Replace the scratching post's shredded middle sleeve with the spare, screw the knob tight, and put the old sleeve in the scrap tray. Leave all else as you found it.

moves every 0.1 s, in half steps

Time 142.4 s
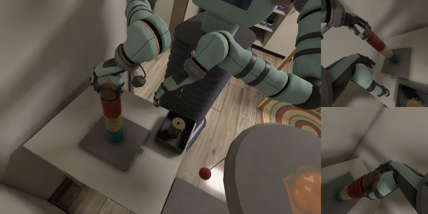C552 R478591329500600499402500521044t509511604i518567605m504567605e496555399 L522599335500600500589500546072t513504604i518419605m503419605e614568326

Rt509520497i498487498m500493499
Rt509516498i498488498m500494499
Rt510513499i498490499m500495499
R501498504501504499500t509510499i498492499m500496499
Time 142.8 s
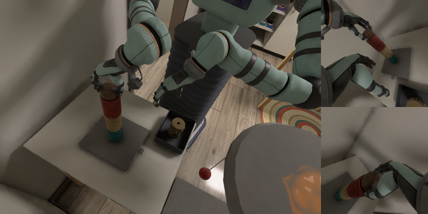C552 R478591329500600499403500525044t510511604i519568605m504568605e497554398 L522599335500600500589500546072t513504604i518419605m503419605e614568326

R501498504501518499500t508509499
R503498503500532500500t508510499e525464474
R503498503500536500500t508514498i498489498
R503498503500532500500t506520497i498486498m500493499
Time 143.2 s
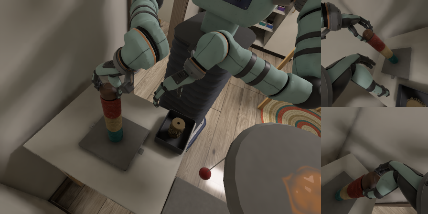C552 R478591329500600500410500543045t515510604i518568605m504568605e501549394 L522599335500600500589500546072t513504604i518419605m503419605e614568326

R503496506500518500500t502521497i498485498m500492499
hold
Rt503519497i498486498
Rt503518497i498487498
Rt502516497i498488498m500492498
